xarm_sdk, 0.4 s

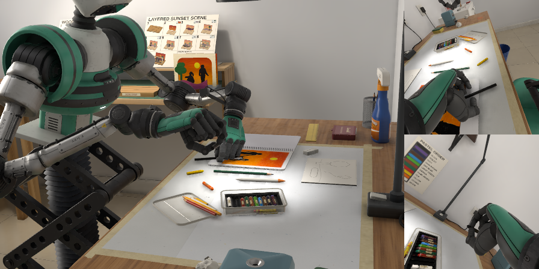R 558 -288 160, 72 2 -69, 69 3 72, 0, tips 18 37 105, 19 53 108, 6 45 63, -10 43 56, -22 41 51. L 440 62 1, -32 -11 -94, -38 92 2, 12, tips 17 -27 106, 18 -66 108, 6 -43 74, -10 -40 66, -21 -39 60. Base. Camera 849 -1267 484, -31 91 -28, 95 31 -5
right.set_servo_cartesian([557.7, -288.4, 160.2, 133.6, 0.2, 91.9])
right.set_gripper_position(0)
right.move_thumb(17.7, 37.4, 105.4)
right.move_index(19.1, 53.0, 107.7)
right.move_middle(6.5, 45.3, 62.7)
right.move_ring(-10.3, 42.8, 56.2)
right.move_little(-21.8, 41.3, 51.0)
left.set_servo_cartesian([440.3, 62.2, 0.9, 179.0, -19.9, -157.3])
left.set_gripper_position(109)
left.move_thumb(17.3, -27.5, 106.4)
left.move_index(17.7, -66.2, 107.5)
left.move_middle(6.2, -43.4, 74.2)
left.move_ring(-9.9, -40.3, 65.8)
left.move_little(-21.4, -39.2, 59.8)
base.move(0.0, 0.0, 0.0)

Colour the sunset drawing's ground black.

right.set_servo_cartesian([557.8, -288.4, 160.7, 133.6, 0.2, 91.9])
right.move_thumb(20.7, 56.8, 92.8)
right.move_index(24.0, 33.0, 89.7)
right.move_middle(6.5, 45.5, 62.8)
right.move_ring(-10.7, 42.3, 55.7)
right.move_little(-21.1, 40.5, 51.7)
left.set_servo_cartesian([438.5, 63.7, -0.5, 178.9, -20.0, -157.2])
left.set_gripper_position(62)
left.move_thumb(17.3, -32.5, 106.4)
left.move_index(17.3, -62.6, 108.3)
left.move_middle(6.2, -43.4, 74.3)
left.move_ring(-9.9, -40.4, 65.9)
left.move_little(-21.1, -39.2, 59.9)
base.move(-0.1, -0.2, 0.0)
